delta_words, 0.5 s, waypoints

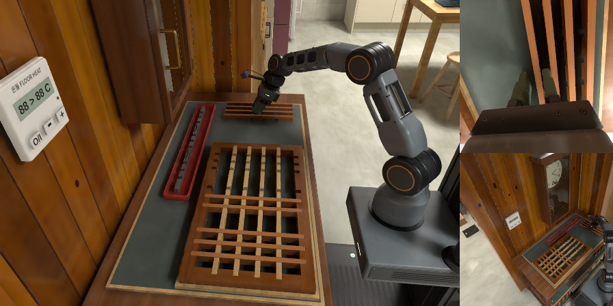R 84 642 1125, -42 91 4, 11 0 99, 24. Camera 1488, -2 61 80, 100 3 0

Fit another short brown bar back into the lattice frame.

R right 1 down 25 tipaway 0
